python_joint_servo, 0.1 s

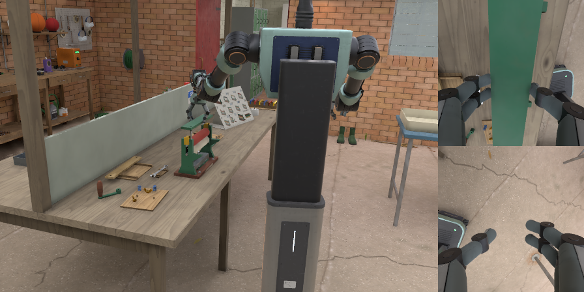R joints 39 4 71 -10 -103 56, 637 -319 320, 13 -22 -97, 47 -84 26, 42, tips 0 -30 145, 12 29 146, -12 28 146. L joints 41 22 56 16 -99 62, 599 437 273, -1 1 -100, -27 -96 0, 49, tips 0 33 145, 12 -34 146, -12 -33 146. Torso joints 942. Base. Camera -1480 238 800, 95 4 -31, 5 -100 3
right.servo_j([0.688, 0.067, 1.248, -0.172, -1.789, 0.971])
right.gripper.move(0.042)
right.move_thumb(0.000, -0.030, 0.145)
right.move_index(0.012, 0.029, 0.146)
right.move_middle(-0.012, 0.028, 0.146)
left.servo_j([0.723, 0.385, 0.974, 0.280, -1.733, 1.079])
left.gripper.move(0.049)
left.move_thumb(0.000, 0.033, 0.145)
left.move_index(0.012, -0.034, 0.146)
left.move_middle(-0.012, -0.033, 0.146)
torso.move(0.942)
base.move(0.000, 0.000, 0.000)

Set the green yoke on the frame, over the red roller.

right.servo_j([0.686, 0.068, 1.250, -0.171, -1.790, 0.971])
right.move_middle(-0.012, 0.029, 0.146)
left.servo_j([0.720, 0.384, 0.967, 0.279, -1.721, 1.076])
left.gripper.move(0.035)
left.move_thumb(0.000, 0.001, 0.133)
left.move_index(0.012, -0.008, 0.139)
left.move_middle(-0.012, -0.006, 0.138)
